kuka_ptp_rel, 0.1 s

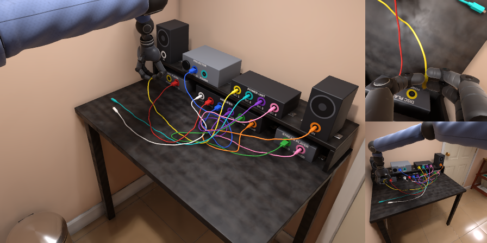R joints 92 52 -116 64 -65 6 47, 883 -668 70, 8 -7 -99, 54 84 -1, 2, tips 0 -14 159, 15 10 159, -15 11 161. Torso joints 747. Base. Camera -411 -650 775, 80 -10 -60, -12 -99 1

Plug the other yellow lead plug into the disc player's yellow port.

PTP_REL {A1 -0.66, A2 -1.29, A3 0.29, A4 -3.08, A5 -1.24, A6 0.77, A7 1.99}
GRIP(0.0)
SET_thumb({thumb_x 0.0, thumb_y 1.0, thumb_z -0.5})
SET_index({index_x 0.0, index_y -1.3, index_z -0.1})
